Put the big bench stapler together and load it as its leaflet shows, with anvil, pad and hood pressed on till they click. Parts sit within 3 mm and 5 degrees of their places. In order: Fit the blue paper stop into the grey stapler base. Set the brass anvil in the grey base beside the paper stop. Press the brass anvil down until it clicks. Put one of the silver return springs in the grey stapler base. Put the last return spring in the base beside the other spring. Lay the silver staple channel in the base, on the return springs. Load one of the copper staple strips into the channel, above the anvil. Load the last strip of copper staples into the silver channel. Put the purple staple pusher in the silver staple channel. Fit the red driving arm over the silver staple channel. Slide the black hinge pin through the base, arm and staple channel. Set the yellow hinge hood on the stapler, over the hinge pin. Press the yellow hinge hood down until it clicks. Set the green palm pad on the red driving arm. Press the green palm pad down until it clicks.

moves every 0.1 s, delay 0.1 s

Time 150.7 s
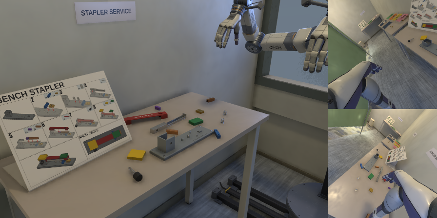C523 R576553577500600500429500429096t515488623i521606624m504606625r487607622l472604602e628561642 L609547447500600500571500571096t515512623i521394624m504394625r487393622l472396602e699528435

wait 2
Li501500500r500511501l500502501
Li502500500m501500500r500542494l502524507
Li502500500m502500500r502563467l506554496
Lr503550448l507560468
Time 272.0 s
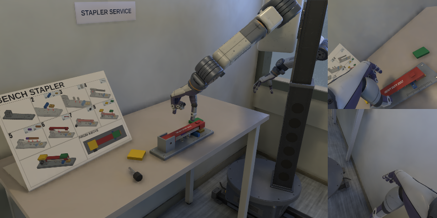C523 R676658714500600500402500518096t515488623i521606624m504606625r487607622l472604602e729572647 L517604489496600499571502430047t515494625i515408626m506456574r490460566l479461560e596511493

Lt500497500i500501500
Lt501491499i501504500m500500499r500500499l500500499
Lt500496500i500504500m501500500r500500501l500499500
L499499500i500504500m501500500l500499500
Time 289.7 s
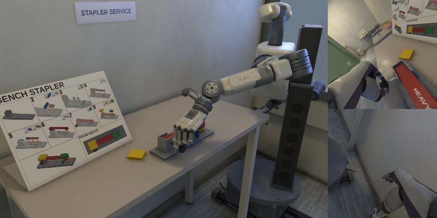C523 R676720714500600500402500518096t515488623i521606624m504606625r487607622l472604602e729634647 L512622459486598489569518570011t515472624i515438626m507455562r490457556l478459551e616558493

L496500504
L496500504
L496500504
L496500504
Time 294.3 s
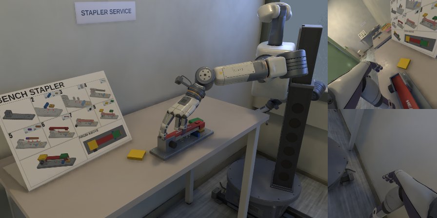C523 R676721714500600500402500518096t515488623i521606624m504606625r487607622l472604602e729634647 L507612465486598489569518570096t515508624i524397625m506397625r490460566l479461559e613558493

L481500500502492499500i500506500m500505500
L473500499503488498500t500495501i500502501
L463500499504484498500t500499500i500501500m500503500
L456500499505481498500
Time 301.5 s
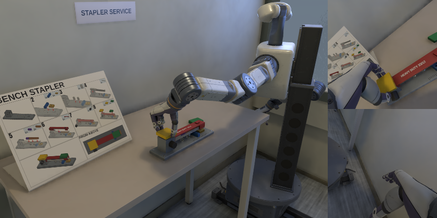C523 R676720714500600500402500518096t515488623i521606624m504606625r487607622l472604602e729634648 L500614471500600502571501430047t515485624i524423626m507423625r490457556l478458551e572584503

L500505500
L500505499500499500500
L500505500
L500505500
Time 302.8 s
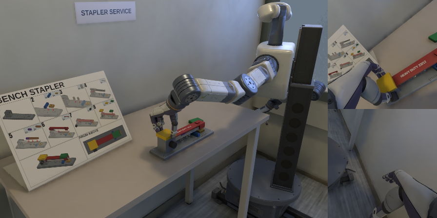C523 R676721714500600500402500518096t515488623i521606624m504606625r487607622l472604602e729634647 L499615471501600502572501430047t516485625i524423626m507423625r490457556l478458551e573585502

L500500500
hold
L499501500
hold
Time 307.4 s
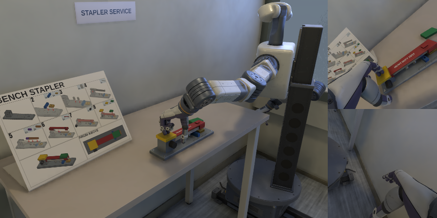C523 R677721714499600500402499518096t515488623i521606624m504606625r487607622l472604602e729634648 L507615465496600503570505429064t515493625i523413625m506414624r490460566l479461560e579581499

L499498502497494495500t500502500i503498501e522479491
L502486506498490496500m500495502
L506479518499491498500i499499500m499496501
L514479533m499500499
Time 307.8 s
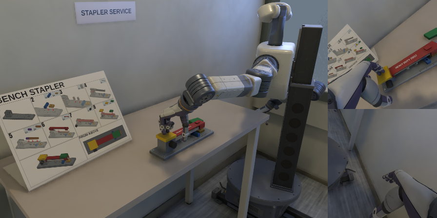C523 R676720714500600500402500518096t515488623i521606624m504606625r487607622l472604602e729634647 L507612465499600501576501435070t515495624i526411626m508410627r490460566l479461560e586574496

L519487545500500499500i498500500m499502499
L521497550500503499500
L521503553500504500500m500501499
L522505554501505500500
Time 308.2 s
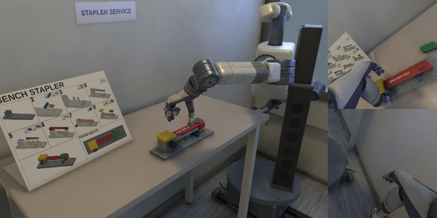C523 R676720714500600500402500518096t515488623i521606624m504606625r487607622l472604602e729634647 L514606481500600500577499437069t515495624i524411626m506411626r490460566l479461560e606564492

L522505555501506500500
L521506554501506500500
L520506553500507500500
L521506554500508500500
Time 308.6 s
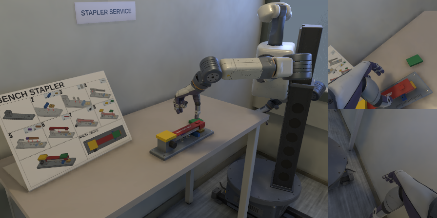C523 R676720714500600500402500518096t515488623i521606624m504606625r487607622l472604602e729634647 L523609503500600500573500431069t515495624i524411626m507411625r490460566l479461560e619560492

L521507553501508500500e515495502
L520510550501508500500e510495502
L517514543501508500500e505497501
L513519534500508500500
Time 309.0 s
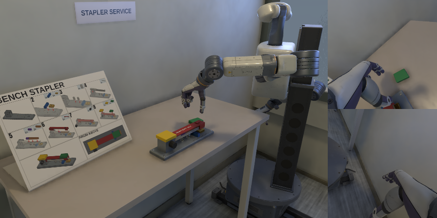C523 R676720714500600500402500518096t515488623i521606624m504606625r487607622l472604602e729634647 L531612525500600500564500424069t515495624i524411626m507411625r490460566l479461560e625557493

L508520521500506500500
L504519511501505500500
L501514503
L500509501
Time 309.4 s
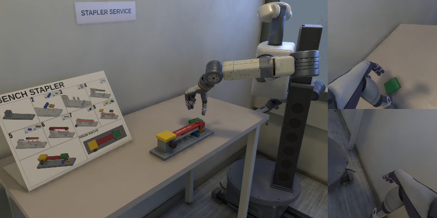C523 R676721714500600500402500518096t515488623i521606624m504606625r487607622l472604602e729634648 L535619535500600500557500418069t515495624i524411626m507411625r490460566l479461560e624558493

L500504500
L500502500
hold
hold
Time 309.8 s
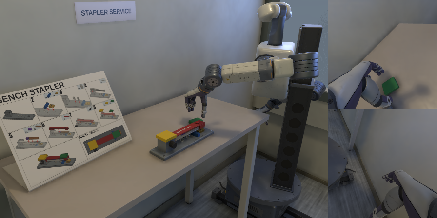C523 R676720714500600500402500518096t515488623i521606624m504606625r487607622l472604602e729634648 L535622535500600500556500417069t515495624i524411626m507411625r490460566l479461560e624559492

hold
L499503500t500495500i500503500m500505500
L499508500
L499514500499500500500t500495500i500503500m500505500
L500517500t500496500i500503500m500505500
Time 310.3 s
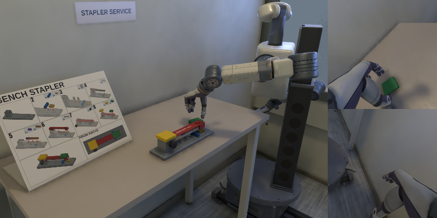C523 R676720714500600500402500518096t515488623i521606624m504606625r487607622l472604602e729634648 L535623535500600500557500418063t515492624i524413626m507415625r490460566l479461560e623559492

L500517500t500496500i500504500m500505500
L500515500t500496500m500505500
L500511500t500496500i500504500m500505500
L500507500t500496500i500504500m500505500
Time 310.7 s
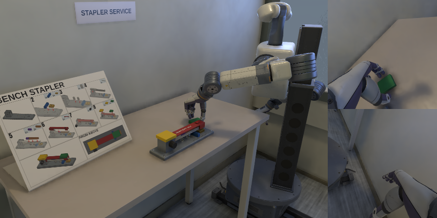C523 R676720714500600500402500518096t515488623i521606624m504606625r487607622l472604602e729634648 L535630535500600500556500417053t515487624i523417626m506421625r490460566l479461560e621560492

Lt500496500i500504500m500505500
Lt500496500i500505500m500505500
Lt500496500i500505500m500505500
Lt500496500i500506500m500505500
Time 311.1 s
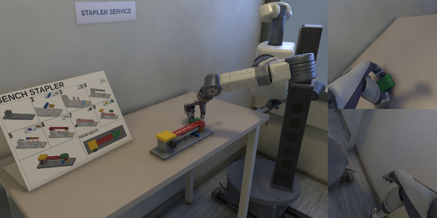C523 R676720714500600500402500518096t515488623i521606624m504606625r487607622l472604602e729634648 L535632535500600500556500417043t515482624i523422626m506427625r490460566l479461560e621561492

Lt500501500i500506500m499500500
Lt500501500i500506500m500499500
Li500506500
Lt500495499i500502499m500503499
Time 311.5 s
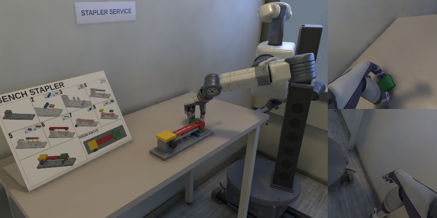C523 R676720714500600500402500518096t515488623i521606624m504606625r487607622l472604602e729634648 L535632535500600499556500417039t515483625i524429626m506428625r490460566l479461560e621561492

Lt501488498i500503498m500505498r500500498l500499498
Lt501483497i499505498m500507498r500500497l501500497
Li499507498r500500497l501499497
Li499508499r500500497l501499497
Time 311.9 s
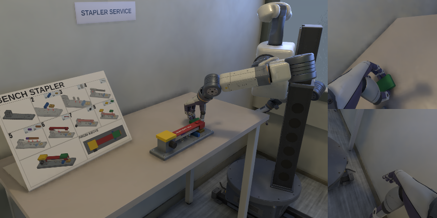C523 R676720714500600500402500518096t515488623i521606624m504606625r487607622l472604602e729634648 L535632535500600499557500417036t515481624i524430625m506430625r490460564l479461558e621561492

Lr500500497
L500497500m500507498r500500497l500500498
L500493500t502486497r500500497l500500498
L500485498
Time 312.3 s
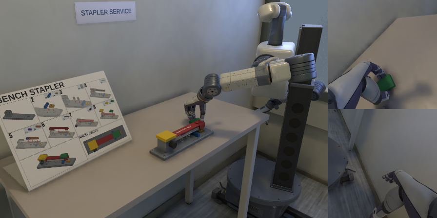C523 R676720714500600500402500518096t515488623i521606624m504606625r487607622l472604602e729634648 L535631535500600499556500417035t515480624i524430626m507430625r490460560l479460555e621560492

L499478495500498500500r500499497l500499498
L499473487500497500500
L498471477500496500500
L497471468500495500500r499499499l500499499
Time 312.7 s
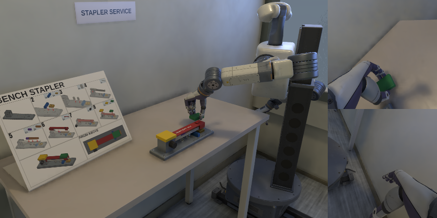C523 R676721714500600500402500518096t515488623i521606624m504606625r487607622l472604602e729634648 L535623533500600499558500419035t515480624i524430626m507430625r491459557l479459552e624559492

L496473462500494500500
L495476459500494500500e505496502
L495480458500495500500r500498499l500500499
L496488462500495499500
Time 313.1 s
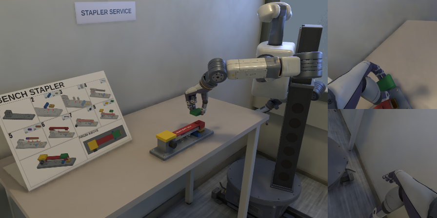C523 R676721714500600500402500518096t515488623i521606624m504606625r487607622l472604602e729634648 L533612518499600500565500424035t515480624i524430626m507430625r490458556l478458552e627558493

L497498468500496500500
L498507478500497500500
L499512489500498500500
L499511497
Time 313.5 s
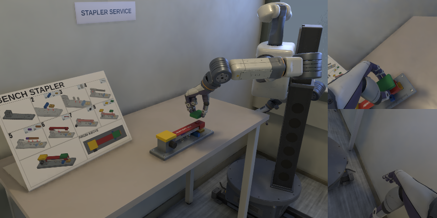C523 R676720714500600500402500518096t515488623i521606624m504606625r487607622l472604602e729634647 L532610505500600500569500427035t515480624i524430626m507430625r490457556l478458551e627560493

L500507500
L500504500
hold
hold
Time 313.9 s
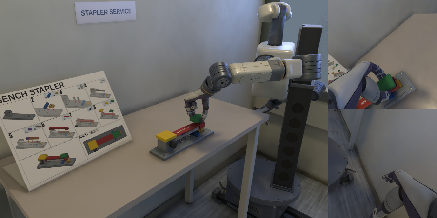C523 R676720714500600500402500518096t515488623i521606624m504606625r487607622l472604602e729634647 L532614504500600500569500428035t515480624i524430626m507430625r490457556l478458551e627560492

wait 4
L499500499
L499501499500500499500
L499503499
L499504500
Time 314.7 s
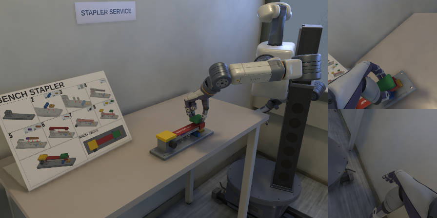C523 R676721714500600500402500518096t515488623i521606624m504606625r487607622l472604602e729634647 L532614503500600500569500428035t515480624i524430626m507430625r490457556l478458551e626560492

L500504500
L500504500
L500505500
L500504500
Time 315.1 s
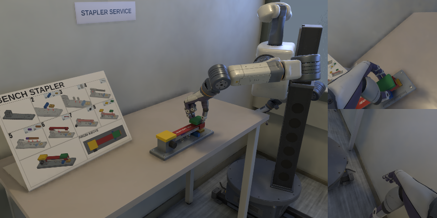C523 R676720714500600500402500518096t515488623i521606624m504606625r487607622l472604602e729634647 L532616503501600500569499428035t515480624i524430626m507430625r490457556l478458551e626561492

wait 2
Lt501493499i500504499m500503499
L500500500t500501500i500501500m500501500
L500499500t500502500i500498500m500498500
L500498500t500504500i500495500m500496500
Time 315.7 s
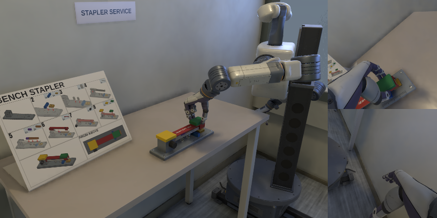C523 R676721714500600500402500518096t515488623i521606624m504606625r487607622l472604602e729634647 L531616503501600500569500428037t516482624i524430626m507430625r490457556l478458551e626561492

L500495500t500506500i500489500m500490500r500501502l500501501
L500492499t500505500i500492500m500492500r500504504l501503503
L502491498t500501500r500501505l501502505
L505492496500500501500r500501503
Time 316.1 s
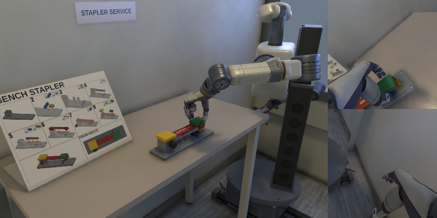C523 R676720714500600500402500518096t515488623i521606624m504606625r487607622l472604602e729634647 L531615503501600500569499428051t515487624i524420626m507421625r490459558l478460552e626561492

L510495490r500499504l500500502
L514498485r500500503l500499503
L514501485r500499503e510498502
L510502490r500500502l500500502
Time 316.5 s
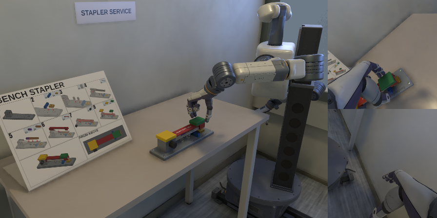C523 R676721714500600500402500518096t515488623i521606624m504606625r487607622l472604602e729634647 L535612500500600500569500428051t515486624i524420626m507420625r490459563l478461556e629561492

L505505495
L501507499r500501501l501500501
L500509500r500501501l501500501
L500512500i500501500m499500501
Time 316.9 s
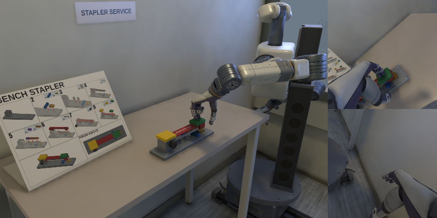C523 R676721714500600500402500518096t515488623i521606624m504606625r487607622l472604602e729634647 L538613497499600500569501428051t515486624i524420626m507420625r490459565l478461559e632561493

L500516499
L500519499499501498500r500500501
L499520498
hold
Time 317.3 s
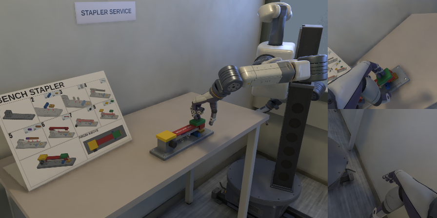C523 R677721714499600500402500518096t515488623i521606624m504606625r487607622l472604602e729634647 L538614497497600502570503428050t515486624i523421625m506421624r490460566l479461559e632562493

Li500499501m500498502
L500518498m500497502
hold
L499515498t500509500i500488501m500486502
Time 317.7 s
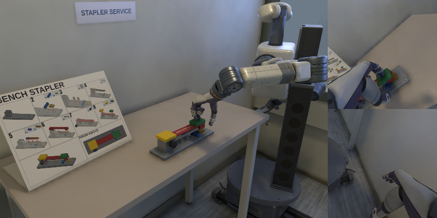C523 R677721714499600500402499518096t515488623i521606624m504606625r487607622l472604602e729634647 L538614497496600503569505428050t515486624i523421625m506422624r490460566l479460559e632563492

L499511498i500486501m500483502
L499502499i500485500m500482501
L498491500i500488499m500485501
L502480494i500496500m500488501
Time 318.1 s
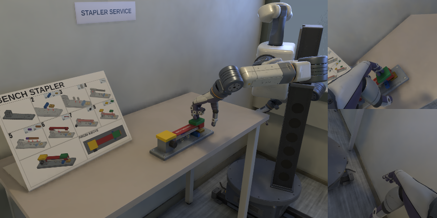C523 R676721714500600500402500518096t515488623i521606624m504606625r487607622l472604602e729634647 L538614497498600502569502428072t515495624i523407625m506408625r490460566l479460559e632562492

L511472483i500504500m500501500
L519472472i500506500m500507499e509491504
L523478465m500508499e508496502
L523483462m500505500e507508499
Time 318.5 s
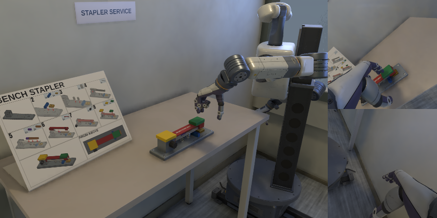C523 R677720714500600500402500518096t515488623i521606624m504606625r487607622l472604602e729634647 L543603489500600500569500428072t515495624i523410625m506407625r490460566l479460559e634559494

L524487462e504513497
L523490464
L520492469
L515494476
